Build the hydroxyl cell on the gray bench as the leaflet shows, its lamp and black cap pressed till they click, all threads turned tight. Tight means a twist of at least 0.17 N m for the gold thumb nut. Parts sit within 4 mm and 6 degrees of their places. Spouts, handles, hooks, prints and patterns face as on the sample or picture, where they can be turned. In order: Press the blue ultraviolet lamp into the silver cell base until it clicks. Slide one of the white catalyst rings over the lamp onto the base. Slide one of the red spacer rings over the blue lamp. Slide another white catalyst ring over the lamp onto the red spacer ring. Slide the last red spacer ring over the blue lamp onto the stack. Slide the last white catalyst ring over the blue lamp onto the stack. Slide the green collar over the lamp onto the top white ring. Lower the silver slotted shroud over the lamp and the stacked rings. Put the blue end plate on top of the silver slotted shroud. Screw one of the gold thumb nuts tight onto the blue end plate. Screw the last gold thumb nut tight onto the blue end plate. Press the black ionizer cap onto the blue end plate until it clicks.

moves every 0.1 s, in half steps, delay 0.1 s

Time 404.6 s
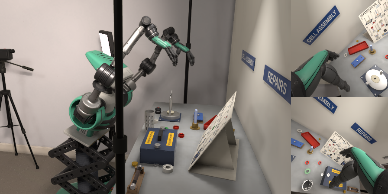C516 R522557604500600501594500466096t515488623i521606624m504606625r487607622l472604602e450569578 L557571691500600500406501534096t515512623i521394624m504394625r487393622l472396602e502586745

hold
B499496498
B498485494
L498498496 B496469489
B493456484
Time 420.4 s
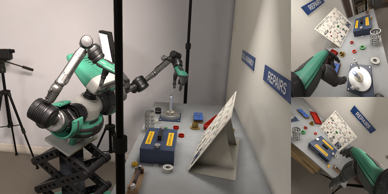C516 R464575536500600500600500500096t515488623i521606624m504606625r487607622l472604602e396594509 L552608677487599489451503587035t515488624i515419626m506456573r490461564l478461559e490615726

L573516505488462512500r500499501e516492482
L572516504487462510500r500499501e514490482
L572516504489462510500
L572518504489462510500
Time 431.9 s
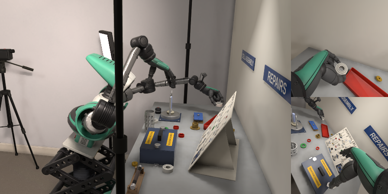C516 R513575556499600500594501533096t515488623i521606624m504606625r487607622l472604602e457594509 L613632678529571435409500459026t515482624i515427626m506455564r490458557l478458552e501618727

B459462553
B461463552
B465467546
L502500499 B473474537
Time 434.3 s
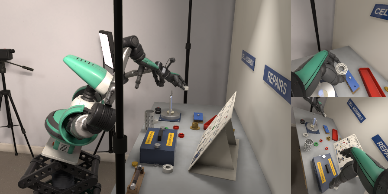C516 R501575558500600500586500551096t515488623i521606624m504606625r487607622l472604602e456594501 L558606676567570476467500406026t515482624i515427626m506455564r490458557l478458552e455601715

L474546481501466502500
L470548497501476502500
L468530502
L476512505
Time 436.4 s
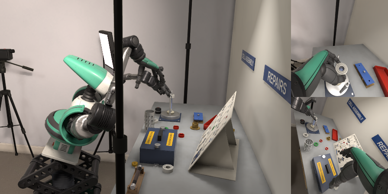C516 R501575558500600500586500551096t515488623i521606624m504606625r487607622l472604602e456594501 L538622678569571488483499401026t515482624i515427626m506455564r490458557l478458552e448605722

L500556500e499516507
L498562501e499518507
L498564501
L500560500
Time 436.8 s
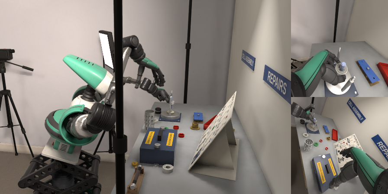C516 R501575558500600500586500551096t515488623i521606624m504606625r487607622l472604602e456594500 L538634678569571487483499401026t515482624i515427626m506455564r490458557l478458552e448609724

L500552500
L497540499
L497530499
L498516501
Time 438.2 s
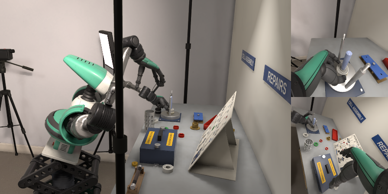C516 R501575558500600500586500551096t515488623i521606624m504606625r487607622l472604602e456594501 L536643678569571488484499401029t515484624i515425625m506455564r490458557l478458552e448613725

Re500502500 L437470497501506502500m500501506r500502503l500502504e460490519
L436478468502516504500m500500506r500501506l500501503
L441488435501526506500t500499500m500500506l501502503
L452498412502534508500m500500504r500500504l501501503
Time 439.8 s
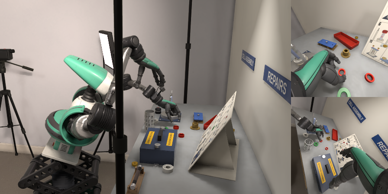C516 R501575558500600500586500551096t515488623i521606624m504606625r487607622l472604602e457595501 L543645629533582454419500442028t515483624i515424625m506456574r490460566l478461559e463609710

hold
hold
hold
hold
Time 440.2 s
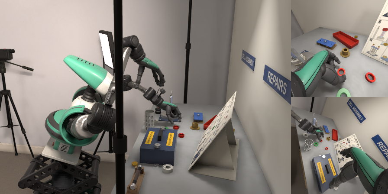C516 R501575558500600500586500551096t515488623i521606624m504606625r487607622l472604602e456594501 L543646629533582454418500442028t515483624i515424625m506456574r490460566l478461559e463610711

hold
L500508500
L500520500
L502530499
L503532501
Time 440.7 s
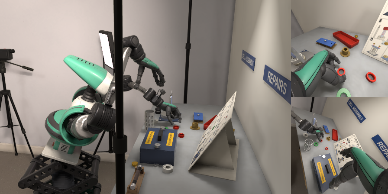C516 R501575558500600500586500551096t515488623i521606624m504606625r487607622l472604602e456595501 L543648629533582454419500442028t515483624i515424625m506456574r490460566l478461559e464611711

L500530500
L498524501t500497500i500503500
L498512501t500495500i500505500
L500504500500498500500t500495500i500505500
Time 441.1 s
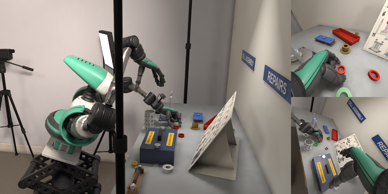C516 R501575558500600500586500551096t515488623i521606624m504606625r487607622l472604602e456595501 L543654629533582454419500442026t515481624i515425625m506456574r490460566l478461559e464614711

L500502500t500495500i500506500
L500502500500500500500t499495500i500506500e499494498
Lt499495500i500506500
Lt499495500i500506500
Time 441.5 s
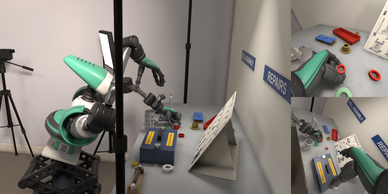C516 R501575558500600500586500551096t515488623i521606624m504606625r487607622l472604602e456594501 L543654629534582454419500442018t516477625i515431626m507456574r490460566l478461559e464613711

Lt500497499i501504499
Lt500493498i501508498m500500497r500500497l501499498
hold
Lt500491498i501509498m500500497r500500497l501500497
Lm500500497r500500497l500500498
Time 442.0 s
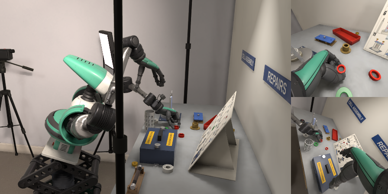C516 R501575558500600500586500551096t515488623i521606624m504606625r487607622l472604602e456594501 L543654629534582454419500442016t516476624i515433626m507456571r490460563l479460557e464613711

L499492498
L499476498m500500497r500500497l500500498
L511456504500496500500t500493499i501507498m500500497l501499498
L531444514500488500500t500495499i500506499r500499498l500499498
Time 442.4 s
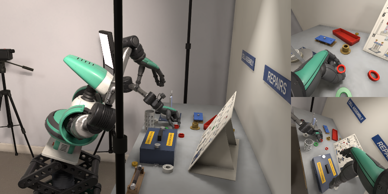C516 R501575558500600500586500551096t515488623i521606624m504606625r487607622l472604602e456594501 L544650629534582454419500441016t516476624i515433626m507456567r490460560l479460555e464612710

L554442526500480500500e512474474
L572448535500472500500t500494499i500505499m500500501r500499500e517472466
L578448545500466500500r500499501l501500501
L573446552500464500500
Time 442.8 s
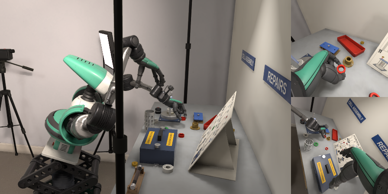C516 R501575558500600500586500551096t515488623i521606624m504606625r487607622l472604602e456594501 L557639636541582460431500428017t516476624i515433626m507456567r490459559l478459554e467607704

L558442563501464497500
L540438572501464497500i501507499
L519438579501464497500i501506499
L497438583500464500500e489474501
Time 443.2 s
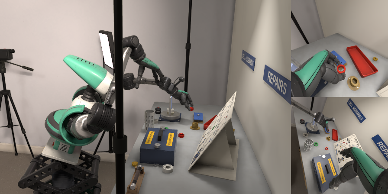C516 R501575558500600500586500551096t515488623i521606624m504606625r487607622l472604602e456594501 L567629648549582470448500414016t516476624i515433626m507456567r490458560l479459555e469604700

L478444585500464500500e477468513
L460448585500464500500l500501500
L450454577502466499500
L444460568502470499500
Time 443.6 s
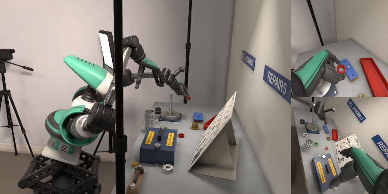C516 R501575558500600500586500551096t515488623i521606624m504606625r487607622l472604602e456595501 L562618666555582483471499404016t516476624i515433626m507456567r490458560l479460555e465599702

L446474550500480500500t501493499i501507498
L452490529500490500500i501508498r500500499
L468500513501496502500t501492499i501509498m500500499l500499499
Li501507498m500500498r500499498
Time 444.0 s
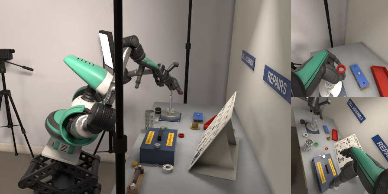C516 R501575558500600500586500551096t515488623i521606624m504606625r487607622l472604602e456594501 L551614675557582490483500401016t516476625i515433626m507456567r490459560l478460554e459598709

L497500499t500494499i501505499m500500499r500500499
Lm500500501
Lr500501501l501501501
Li500506499
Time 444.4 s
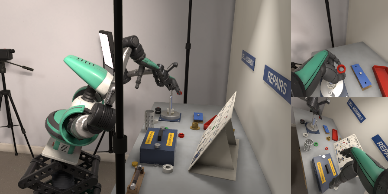C516 R501575558500600500586500551096t515488623i521606624m504606625r487607622l472604602e456594501 L551614675556582491483500401016t516476625i515433626m507456567r490459559l478459554e459598709

hold
hold
L481502502
L462506504
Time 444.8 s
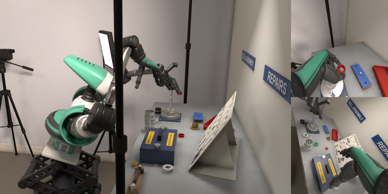C516 R501575558500600500586500551096t515488623i521606624m504606625r487607622l472604602e456594501 L551614675556582491483500401016t516476625i515433626m507456567r490459560l479460554e459598709

L442508509498500501500e469502532
L438512509e463502535
L451520508499500503500
L473530504
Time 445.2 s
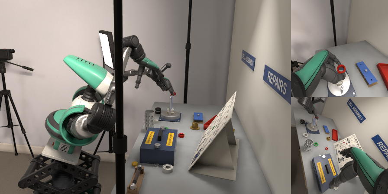C516 R501575558500600500586500551096t515488623i521606624m504606625r487607622l472604602e456594501 L539617677556582490483500401016t516476625i515433626m507456567r490459560l479460554e452599717

L492538502i501507499
L500544500i501506499
L500554500r500500501
L497560499
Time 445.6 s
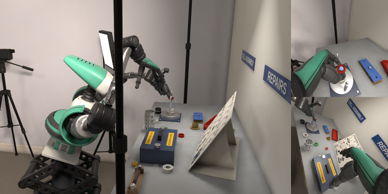C516 R501575558500600500586500551096t515488623i521606624m504606625r487607622l472604602e456594501 L538626677556583490483499401016t516476625i515433626m507456567r490459560l479460555e452602719

L498562501m500500501e498518510
L500556500
L500544500
L499532498
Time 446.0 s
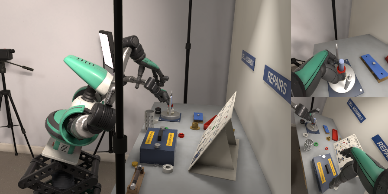C516 R501575558500600500586500551096t515488623i521606624m504606625r487607622l472604602e456594501 L538638677555583490483499401016t516476625i515433626m507456568r490459561l479460555e452606720

L498518501
hold
hold
hold
Lt500497499i500503499
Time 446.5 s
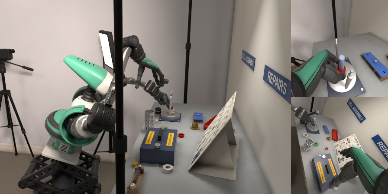C516 R501575558500600500586500551096t515488623i521606624m504606625r487607622l472604602e456594501 L538640677555583490483499401016t516476625i515433626m507456568r490459561l479460555e452607721

L500498500500498500500t501500500i500501500
Lt500501500i500499500
L497498499500500500500t500502500i500498500
L487494501t500502500i500498500
L475486503t500503500i500497500
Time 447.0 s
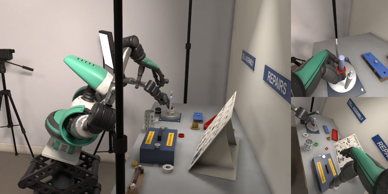C516 R501575558500600500586500551096t515488623i521606624m504606625r487607622l472604602e456594501 L538640677555583491484499401019t516478625i515431626m507456568r490459561l479460555e452607720

L460476508i500495500m500500502r500500502l500500502
L451470508t499501500i500497500m500501503
L453458509m499500505r499500503l500500503e469486514
L463450506t499499500
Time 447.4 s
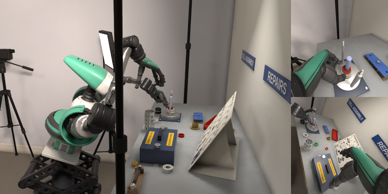C516 R501575558500600500586500551096t515488623i521606624m504606625r487607622l472604602e456594501 L531636679556582490484499401023t516480625i515427626m507457570r490459562l479460556e448607724

L478452501r500500502l500500502
L489466501m500500501r500500502
L500480500m500500501
Lr500501501l500501501
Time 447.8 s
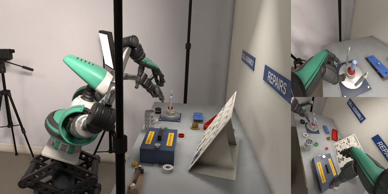C516 R501575558500600500586500551096t515488623i521606624m504606625r487607622l472604602e456594501 L526627680556583490484499401023t515479625i515427626m506457573r490459565l478460559e444604724

L500498500
hold
Ll501500500
R497492499 L498492501
R493478499499500498500e515492508 L497476499499500498500e510516502
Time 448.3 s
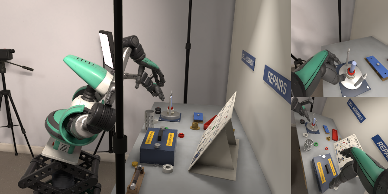C516 R501575558500600500586500551096t515488623i521606624m504606625r487607622l472604602e456594501 L526626680555583490484499401023t515479625i515427626m506457574r490460566l479461560e444604724

R491458500e521478512 L495456498e515518499
R491444500501500497500e518462514 L496444500499500498500e514508493
R494438501e509454515 L496440500e512498488
R497444499e508454516 L497444499e511498486
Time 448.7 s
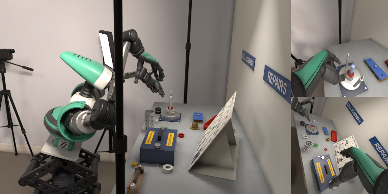C516 R499566558501600501586499552096t515488623i521606624m504606625r487607622l472604602e460587504 L525616680556582490484499401023t515479625i515427626m506457574r490460566l479461560e447605723

R503452501e504456514 L502454499e508494485
R505460502e499460507 L504462498e504490485
R504460500e499460507 L502464499e499486485
R504464500e495462504 L502468499500500500500e494478487
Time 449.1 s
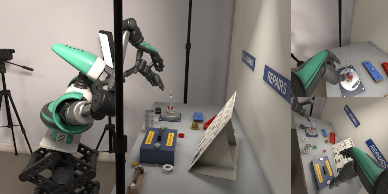C516 R500557558501600501586499552096t515488623i521606624m504606625r487607622l472604602e460581506 L525608679556582490484499401023t515479625i515427626m506457574r490460566l479461560e448604721

R504478500499500503500e493470499 L503480501501500502500e491476491
R507496501 L504496500
hold
hold
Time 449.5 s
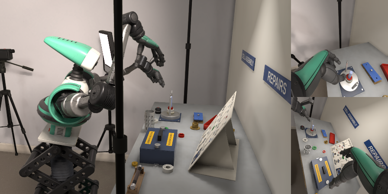C516 R501552558500600500586500552096t515488623i521606624m504606625r487607622l472604602e459575505 L525604679555583490484499401023t515479625i515427626m506457574r490460566l479461560e447601719

L501496502
hold
hold
B500500495
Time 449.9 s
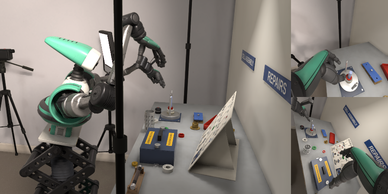C516 R501553558500600500586500551096t515488623i521606624m504606625r487607622l472604602e459575506 L526604680555583490484499401023t515479625i515427626m506457574r490460566l479461560e447601719

B500500484
B500500468
B499500454
B499500441
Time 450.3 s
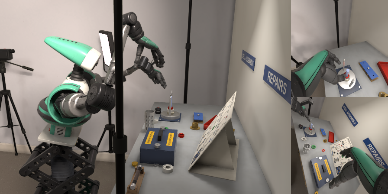C516 R498553552500600500589500546096t515488623i521606624m504606625r487607622l472604602e451575500 L530604672555583487478499403023t515479625i515427626m506457574r490460566l479461560e456601714

B499500432
B500500425
B500500422
B499499421
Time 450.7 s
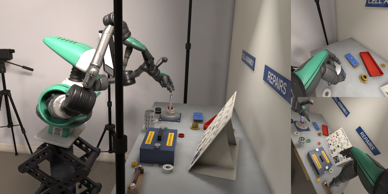C516 R485553531500600500596500528096t515488623i521606624m504606625r487607622l472604602e428575489 L539604643551583477459499409023t515479625i515427626m506457574r490460566l479461560e476601698

B499499425
B499500432
B500500443
B500500455
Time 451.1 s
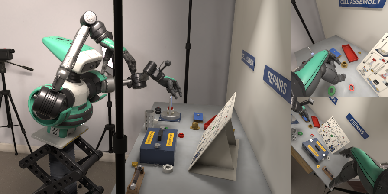C516 R467553512500600501600500508096t515488623i521606624m504606625r487607622l472604602e404575483 L543604610546583467442500419023t515479625i515427626m506457574r490460566l479461560e491600678

L501500502 B500500470
B500500484
hold
hold
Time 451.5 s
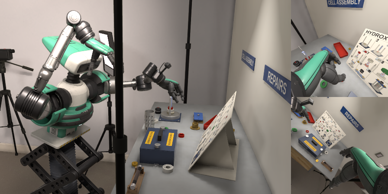C516 R459553506500600501600500501096t515488623i521606624m504606625r487607622l472604602e397575483 L543604598543583464436500423023t515479625i515427626m506457574r490460566l479461560e495600672

hold
hold
hold
L505498482504508503500t500503500i500498500e503488492
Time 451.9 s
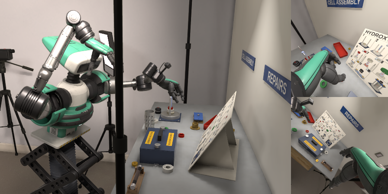C516 R460553506500600500600500501096t515488623i521606624m504606625r487607622l472604602e397575483 L543604598543583463436499423023t515479625i515427626m506457574r490460566l479461560e495600672

L511498462507516506500t500509500i500492500e506476480
L518498439512524507500e511476462
L519498423515532508500i500494499e513478443
L522498415516536510500
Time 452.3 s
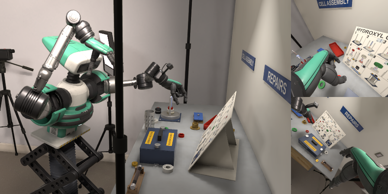C516 R460552506500600500600500501096t515488623i521606624m504606625r487607622l472604602e397575483 L545604590535586464427501432034t515487625i515419626m506456574r490460566l479461560e496597668

L523496412514536511500
L519502414516534510500
L515504414518536509500
L508506417517536508500
